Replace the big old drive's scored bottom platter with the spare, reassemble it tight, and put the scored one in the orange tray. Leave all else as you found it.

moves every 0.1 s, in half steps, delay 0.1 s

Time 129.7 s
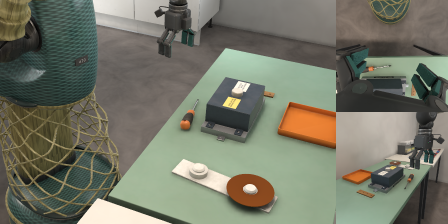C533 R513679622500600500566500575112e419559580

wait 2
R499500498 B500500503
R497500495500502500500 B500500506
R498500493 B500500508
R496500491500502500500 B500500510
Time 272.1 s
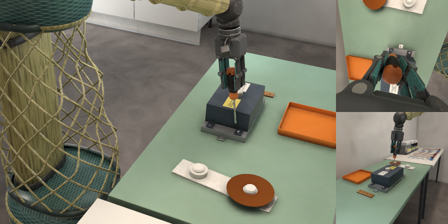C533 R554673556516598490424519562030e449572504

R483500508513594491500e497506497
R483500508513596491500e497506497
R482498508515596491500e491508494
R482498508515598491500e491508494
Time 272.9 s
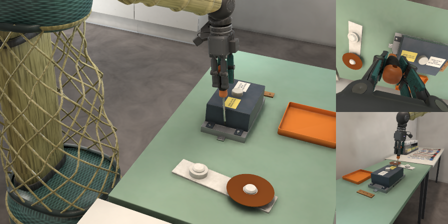C533 R546673559511599489557503582030e446575502

R483496508516606502500e497506497
R484496506514604502500e491510494
R486496507512600503500e491510494
R486494507510592502500e495506497
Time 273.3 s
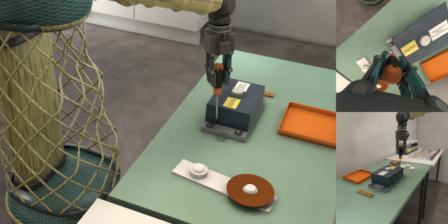C533 R543672561504600494599497517030e445577501

R491496504507572504500
R493498504505548503500
R498498501502524500500
R500498502500508500500
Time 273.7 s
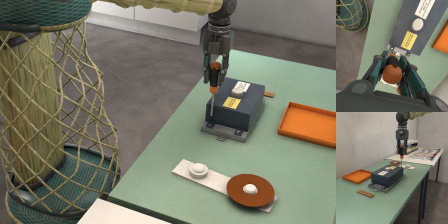C533 R540671562499600499593500463030e444577501

hold
hold
R500506500
R500514500500500498500
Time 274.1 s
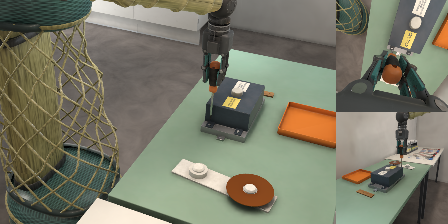C533 R540671562499600499591500459030e444577501

R498518501
R498514501e497514497
R500508502
hold
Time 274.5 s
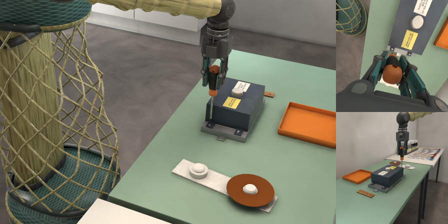C533 R540675562500600500591500459030e444579501

hold
hold
R500500500
R500506500502500500500
R500508502
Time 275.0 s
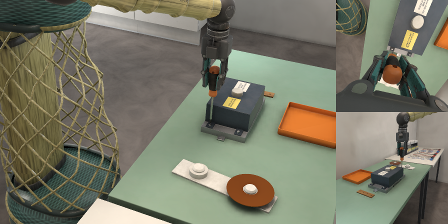C533 R540675562500600499591500459030e444580501

R500508502
R501508502
R501508502
R500506500
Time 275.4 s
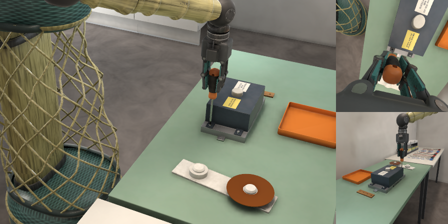C533 R540677562500600500591500459030e444580501

R500498500
hold
hold
hold
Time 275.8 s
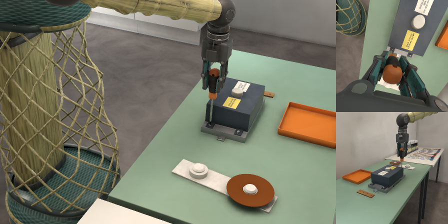C533 R540677562500600501591500459030e444580501

hold
hold
R500502502498508500500
R500504502498512500500
R500504500500490500500
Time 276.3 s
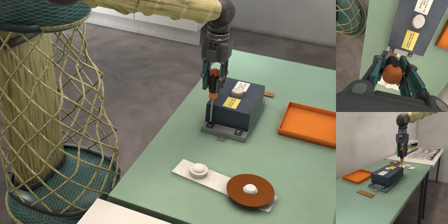C533 R540677562500600500590500457030e445580501

R500504500500460500500e500502500
R500504500500430500500e497508497
R500504500500410500500
R500504498500402500500e500502500
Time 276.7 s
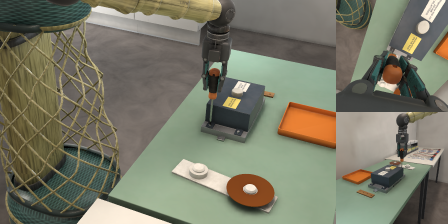C533 R540677562500600500599500483030e445580501

R500504500498398500500e500506500
R502504500499398498500
R502504500500398500500e500500500
R502504500500400500500e497506497
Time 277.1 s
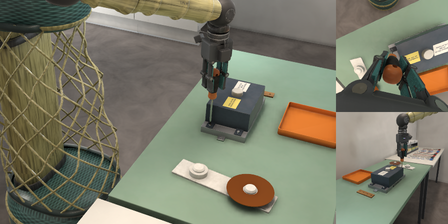C533 R540677562500600500584500555030e445580501

R501504502500398498500
R501504502500398498500e500502500
R500504502500398500500e500506500
R500504502500398500500e500508500
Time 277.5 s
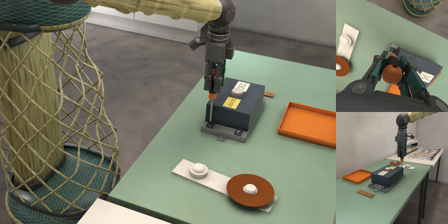C533 R541677562500600500523500597030e445580501

R500504502502398500500
R500504502502400500500e497508497
R500504502500400500500
R500504502500398500500e500502500
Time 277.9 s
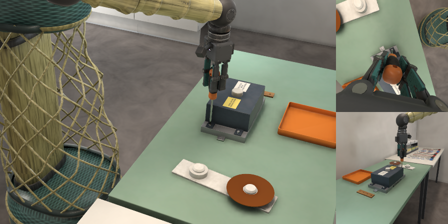C533 R541677562500600500450500587030e445581501

R500504502502398500500e500504500
R500504502500398500500e497508497
R498504501500400500500
R498504501500400500500e500502500
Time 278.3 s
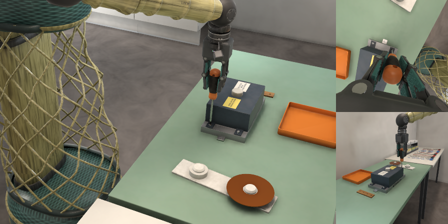C533 R541677563500600500404500528030e445581501

R498504501500398500500
R498504500500398500500e500506500
R498504500500398500500
R498504500500398500500e500504500
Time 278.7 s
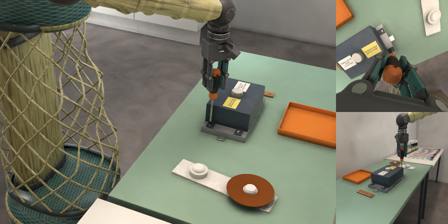C533 R541677563500600500411500454030e445581501

R498504500500398500500e500506500
R500504500500400500500e500506500
R500504500500400500500e500504500
R498504500500400500500
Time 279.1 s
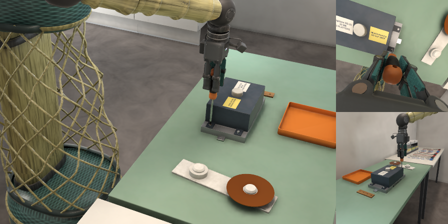C533 R540677563500600500467499406030e445581501

R498504500500406500500e497506497
R498504500500440500500
hold
hold
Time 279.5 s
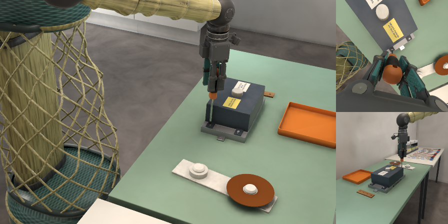C533 R540677562500600499529499404030e444581501

hold
R500498502
R500494502500506500500
R500494502500538500500
R500498502500574500500e500498500
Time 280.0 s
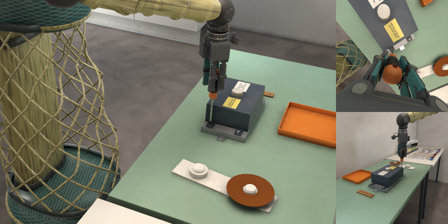C533 R540677562500600500528499404030e444581501

R501500502500592500500
R502500500502598500500e500502500
R502498500502600500500e500504500
R500498500500600500500e500502500
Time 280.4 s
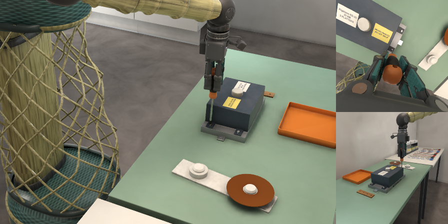C533 R540677563500600500465500406030e445580501

R500498502500600500500
R501500502500600500500e500498500
R502500500500600500500e500502500
R500500500500600500500e500500500
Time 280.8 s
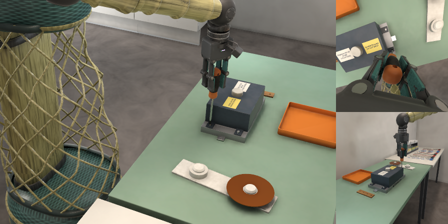C533 R541677563500600500410500456030e445580501

R500498500500600500500e500498500
R500498500500600500500e500498500
R502498500500600500500e500500500
R502498500502600500500
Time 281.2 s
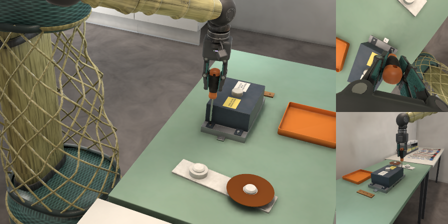C533 R541677562500600500405500530030e445580501

R500500500502600500500e500500500
R500498500500600500500e500502500
R498500500500600500500e500502500
R500498500500600500500e500500500
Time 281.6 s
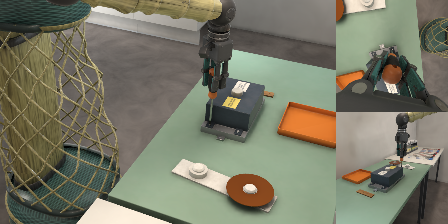C533 R541677562500600500452500588030e445580501

R500498502500600500500
R500500502500600500500e500498500
R498498500502600500500
R498500500502600500500e500504500
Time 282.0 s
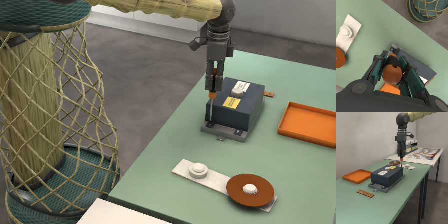C533 R541677562501600500525500597030e445580501

R500498500500600500500
R498500501500600500500e500502500
R500498502500596500500
R498504501500570500500
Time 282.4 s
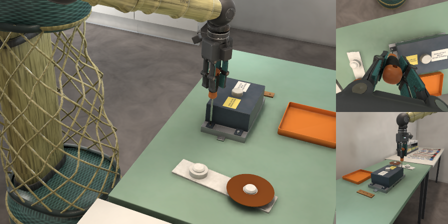C533 R540676562501600500585500553030e444579501

R500506502500534500500e500502500
R500506500500496500500
R500504500500464500500e497508497
R500504500500432500500
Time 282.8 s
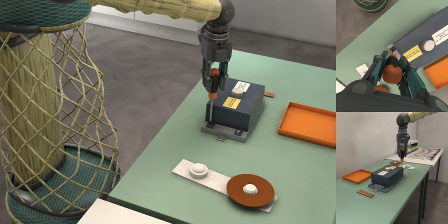C533 R540677562500600500597500526030e445579501

R502504500500408500500e502506500
R502504500500400500500
R502504500500398500500e500502500
R501504502500396500500e500504500
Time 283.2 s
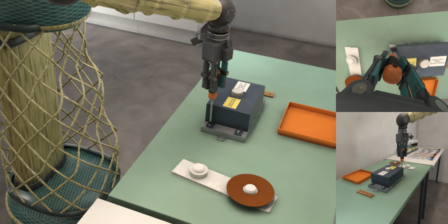C533 R540677562500600500564500577030e445580501

R501504502500394498500e500504500
R500504502500396498500e500502500
R500504502500398498500e497506497
R499504504500396500500e502506500
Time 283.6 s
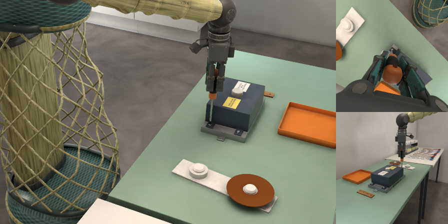C533 R541677562500600500492500600030e445580501

R501504502500396500500e502506500
R501504502500396500500
R500504502500396500500e500502500
R500504502500396500500e500506500
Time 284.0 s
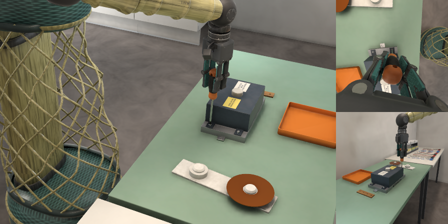C533 R541677562500600500425500566030e445580501

R498504501500396500500e500506500
R498504501500396500500e500504500
R498504501500396500500
R498504501500396500500e497506497
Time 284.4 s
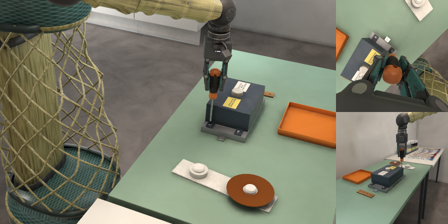C533 R541677563500600500400500495030e445580501

R500504502500398500500
R500504500500396500500e500502500
R498504500500396500500e500508500
R498504500500396500500
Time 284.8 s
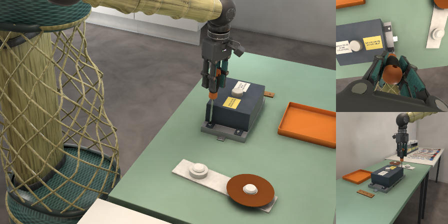C533 R540677563500600499432499427030e445580501

R498504500500396500500e500502500
R498504500500396500500
R498504500500402500500e495506497
R500504500500434500500
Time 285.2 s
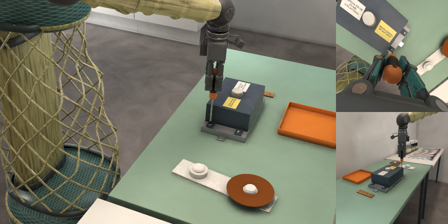C533 R540677562500600499502499400030e445580501

hold
hold
hold
R500498502
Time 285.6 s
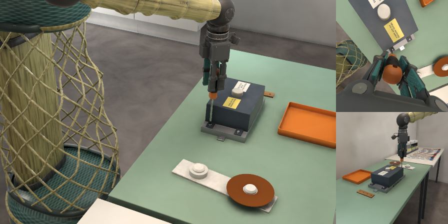C533 R540677562500600499530499405030e444581501

R500494500502504500500
R500494500502538500500e500502500
R500496502500574500500
R500500502500592502500e505496503
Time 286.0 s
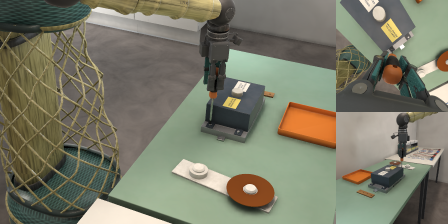C533 R540676562500600500510500401030e444581501

R501500502500598500500e500500500
R501500502500600500500e500502500
R500498502500600500500e500500500
R500498500500600500500
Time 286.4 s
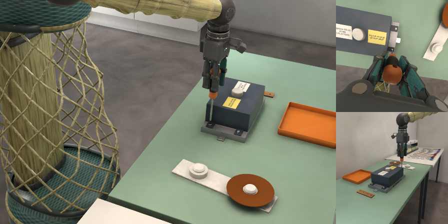C533 R540677563500600500440500420030e445580501

R502498500500600500500e500498500
R501498502502600500500
R502500500502600500500e500502500
R502500500500600500500e502506500
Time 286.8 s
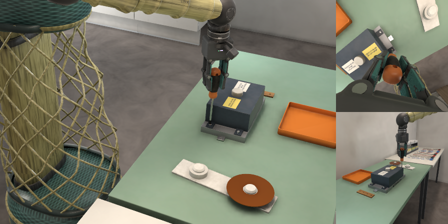C533 R541676563500600500401500483030e445580501

R500500500500600502500
R500498500500600500500e500498500
R500498500500600500500
R498500500500600500500e500502500
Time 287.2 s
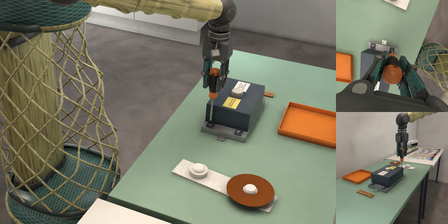C533 R541677562500600500417500555030e445580501

R500498500500600500500
R500500500500600500500e500502500
R500498500500600500500
R498500501502602500500e498498500
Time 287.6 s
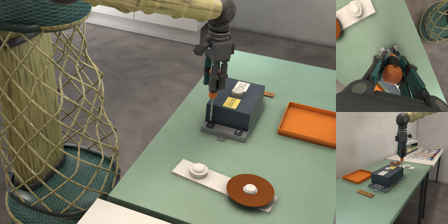C533 R541677562500600500478500597030e445579501

R500498502500602500500e500500500
R500500500500600500500
R500498500500598500500e500498500
R498498501500600500500
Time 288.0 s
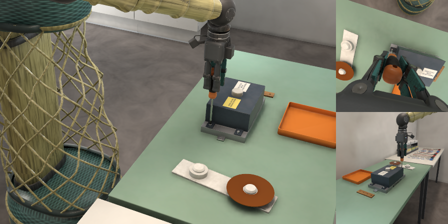C533 R541676562500600500551500586030e445579501

R498500501500600500500e500502500
R500500502500596500500
R500504500502570500500
R500506500500534500500e497506497
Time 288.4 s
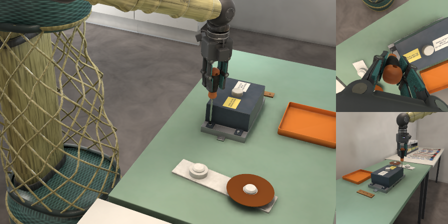C533 R540677562500600500595500531030e445578501

R500504500500496500500
R500504502500464500500
R500504500500432500500e500502500
R500504502500408500500e500504500
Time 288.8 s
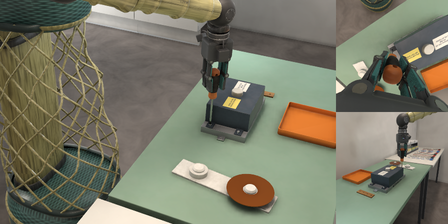C533 R540677562500600500591500541030e445579501

R500504500500400500500e500504500
R500504502500396500500e502508500
R501504502500396500500
R501504502500396500500e502506500
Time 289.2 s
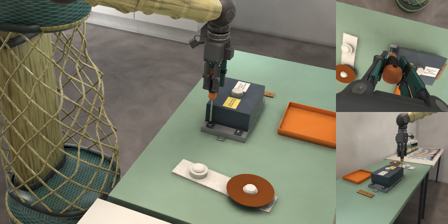C533 R541677562500600500539500592030e445579501

R501504502500396500500
R500504502500396498500e500504500
R500504502500396498500e500506500
R500504502500396500500e497506497
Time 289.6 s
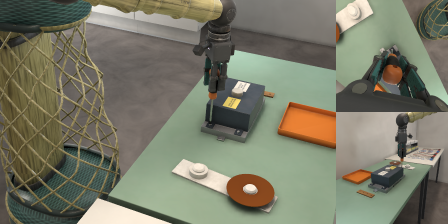C533 R541677562500600500464500593030e445579501

R500504502500396500500
R500504502500396500500e500502500
R499504504500396500500e500506500
R499504504500396500500e502510500
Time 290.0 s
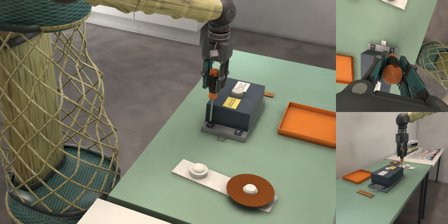C533 R541677562500600500409500542030e445580501

R500504502500396500500
R500504502500396500500e500502500
R498504501500396500500e500506500
R498504501500396500500e495504497
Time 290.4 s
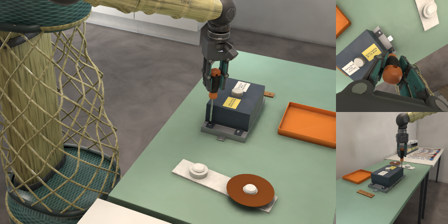C533 R541677563500600499406499467030e445580501

R498504500502396500500e495502497
R500504500500396500500e500502500
R500504500500396500500e497506497
R500504502500396500500
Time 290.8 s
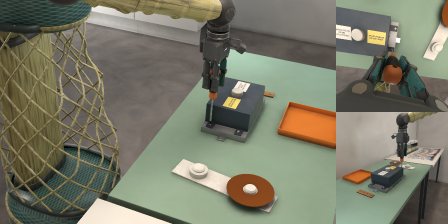C533 R540677563500600499455499411030e445580501

R498504500500396500500e500504500
R498504500500400500500
R498504500502436500500e495506497
R500504500502474500500
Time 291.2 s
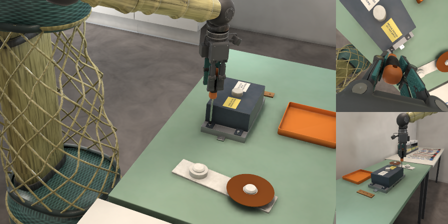C533 R540677562500600499525499403030e445580501

hold
hold
R500498502
R500494502500506500500
R500494502500538500500e500500500
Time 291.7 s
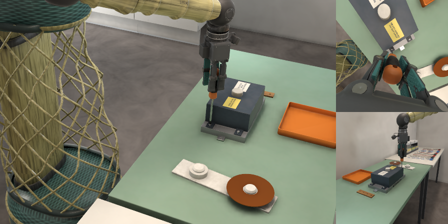C533 R540677562500600500530500405030e444580501

R501496502500574502500
R501500502500592502500e502500500
R501500502500598500500
R500500502500600500500e500502500
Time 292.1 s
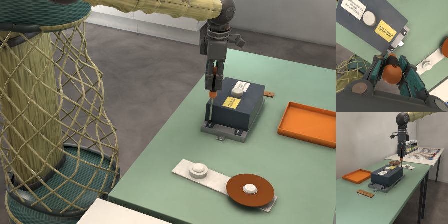C533 R540676563499600500484499401030e445580501

R500498502500600500500
R502498500500600500500e500500500
R502498500500600500500
R500500500500600500500e500500500
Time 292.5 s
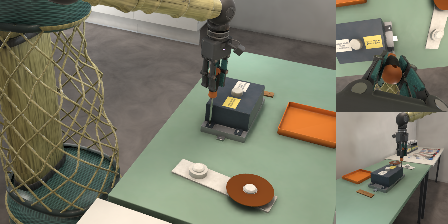C533 R540676563500600500420500439030e445580501

R501498502500600500500e500502500
R500500500500600500500
R500500500500600500500e500500500
R502498500500600500500
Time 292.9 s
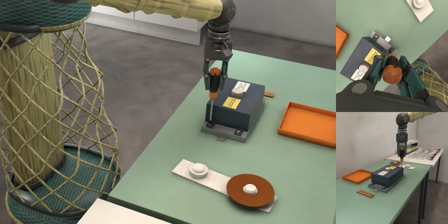C533 R541676562500600500401500511030e445579501

R500500500500600500500e500500500
R500498500500602500500
R500500500502600500500e500504500
R500498500500600500500
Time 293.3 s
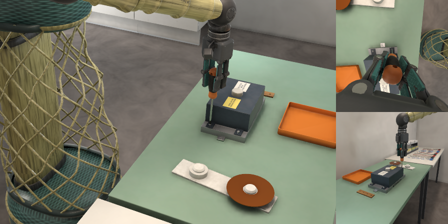C533 R541676562500600500436500577030e445579501

R498500500500600500500e500502500
R500498502500600500500
R498500500500600500500e500502500
R500498500500600500500
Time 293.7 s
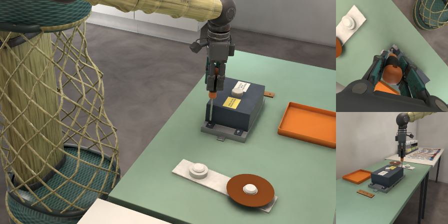C533 R541676562500600500506500600030e445578501

R498500500502602500500e500502500
R498498501500602500500
R498500501500600500500e498496500
R500498502500596500500e500502500
